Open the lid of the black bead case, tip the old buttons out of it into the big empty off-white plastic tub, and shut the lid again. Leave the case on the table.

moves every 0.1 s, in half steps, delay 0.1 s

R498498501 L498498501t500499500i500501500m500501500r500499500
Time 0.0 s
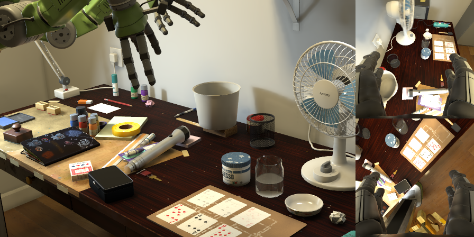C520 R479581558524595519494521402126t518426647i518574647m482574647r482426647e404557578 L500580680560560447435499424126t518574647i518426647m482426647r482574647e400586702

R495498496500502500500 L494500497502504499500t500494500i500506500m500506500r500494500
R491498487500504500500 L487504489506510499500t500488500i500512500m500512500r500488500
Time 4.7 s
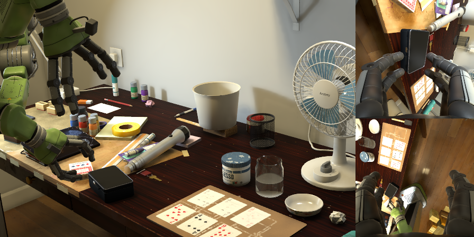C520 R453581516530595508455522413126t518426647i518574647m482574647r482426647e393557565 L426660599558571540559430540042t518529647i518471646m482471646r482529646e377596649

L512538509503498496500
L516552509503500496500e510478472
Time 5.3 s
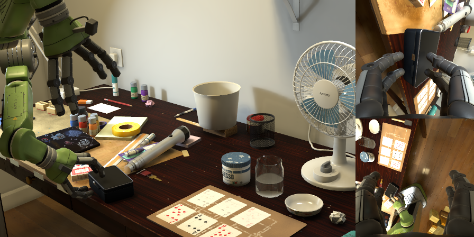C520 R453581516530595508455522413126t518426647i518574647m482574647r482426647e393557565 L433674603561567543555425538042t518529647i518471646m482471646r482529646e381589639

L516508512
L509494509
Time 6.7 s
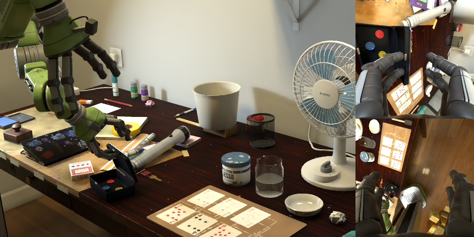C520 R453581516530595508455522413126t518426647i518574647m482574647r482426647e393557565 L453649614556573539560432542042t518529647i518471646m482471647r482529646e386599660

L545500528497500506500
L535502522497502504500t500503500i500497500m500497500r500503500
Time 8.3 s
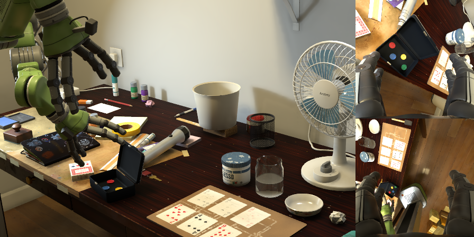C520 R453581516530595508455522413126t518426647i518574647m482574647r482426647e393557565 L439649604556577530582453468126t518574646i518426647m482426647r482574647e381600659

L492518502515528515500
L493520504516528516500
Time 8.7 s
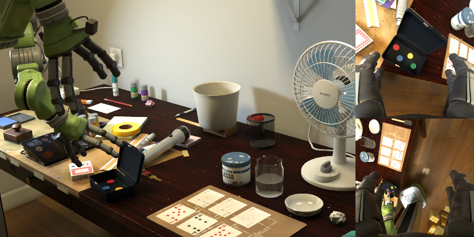C520 R453581516530595508455521413126t518426647i518574647m482574647r482426647e393557565 L437654604553580528577467446126t518574646i518426647m482426647r482574647e381601660

L492518502515528515500
L492518502515528515500
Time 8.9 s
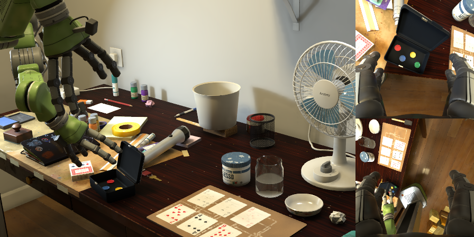C520 R453581516530595508455522413126t518426647i518574647m482574647r482426647e393557565 L436656604552581527573475436126t518574646i518426647m482426647r482574647e381601660

L492520502515530515500
L492520502515530515500
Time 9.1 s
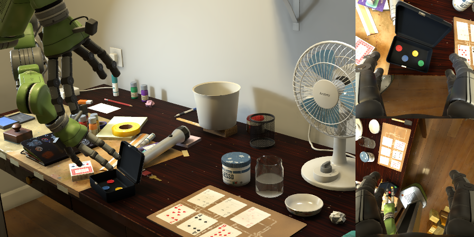C520 R453581516530595508455522413126t518426647i518574647m482574647r482426647e393557565 L436658604550583526566483427126t518574646i518426647m482426647r482574647e381601661

L493518504517528514500
L492516502515526515500
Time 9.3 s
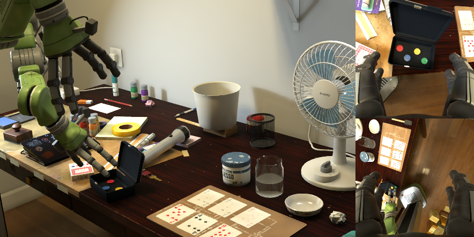C520 R453581516530595508455522413126t518426647i518574647m482574647r482426647e393557565 L435661604548584526558492419126t518574646i518426647m482426647r482574647e381601661

L494512501510520510500
L497508502506512506500
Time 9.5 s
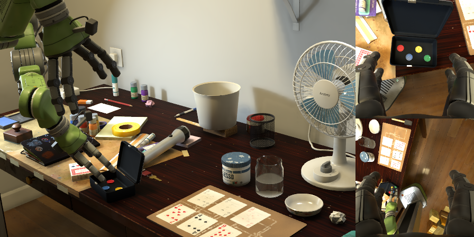C520 R453581516530595508455522413126t518426647i518574647m482574647r482426647e393557565 L434662604547584526552498414126t518574646i518426647m482426647r482574647e381601660

L497504502504506503500
hold
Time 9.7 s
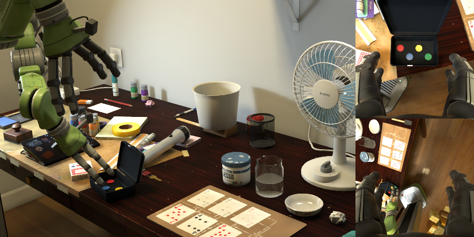C520 R453581516530595508455522413126t518426647i518574647m482574647r482426647e393557565 L434663604546585526549500413126t518574646i518426647m482426647r482574647e381601660

hold
L499498503
hold
Lt500505498i500495498m500495498r500505498
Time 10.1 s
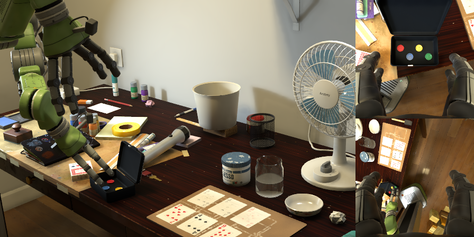C520 R453581516530595508455522413126t518426647i518574647m482574647r482426647e393557565 L434663604546585526549500413126t518574646i518426647m482426647r482574647e381601660

Lt500514492i500486492m500486492r500514492
Lt500522485i500477486m500477486r500523486
Lt500522483i500477484m500477484r500523484
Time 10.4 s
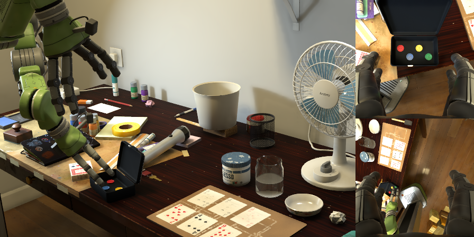C520 R453581516530595508455522413126t518426647i518574647m482574647r482426647e393557565 L434663604546585526549500413126t518583642i518418643m482418643r482582643e381601660

Li500484488m500484488r500516488
hold
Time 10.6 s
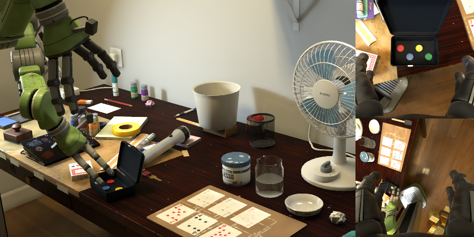C520 R453581516530595508455522413126t518426647i518574647m482574647r482426647e393557565 L434663604546585526549500413126t518598630i518403633m482403633r482597633e381601660

hold
hold
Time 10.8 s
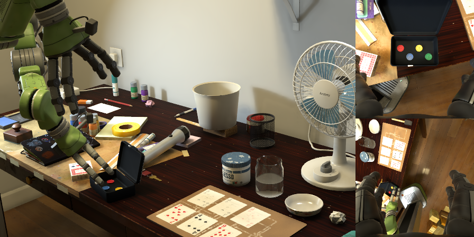C520 R453581516530595508455522413126t518426647i518574647m482574647r482426647e393557565 L434663604546585526549500413126t518601627i518400630m482399630r482600630e381601660

L503506505t500497502i500503502m500503502r500497502
L508516507500498500500t500492507i500510506m500510506r500490506
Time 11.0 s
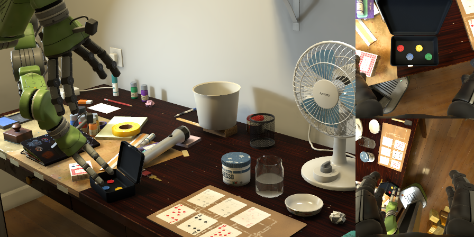C520 R453581516530595508455522413126t518426647i518574647m482574647r482426647e393557565 L435663604546585526549500413126t518601627i518400630m482400630r482600630e381601660

L516528512500496500500t500488510i500513508m500513508r500487508
L520538516t500495505i500501501m500501501r500499501
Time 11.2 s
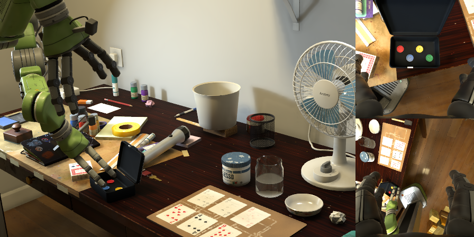C520 R453581516530595508455522413126t518426647i518574647m482574647r482426647e393557565 L436666605546585527551500414126t518594633i518408635m482408635r482592635e382601660

L519542517500498500500t500496502i500507503m500507503r500493503
L517540514t500498501i500503502m500504502r500497502
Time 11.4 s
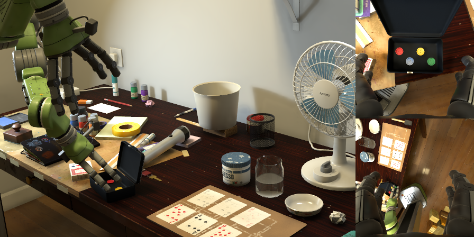C520 R453581516530595508455522413126t518426647i518574647m482574647r482426647e393557565 L439671607545585528552501414126t518591635i518409636m482408635r482591636e383602660

L510534510t500496504i500503502m500503502r500497502
L503528505497500499500t500499501i500502502m500502502r500498502
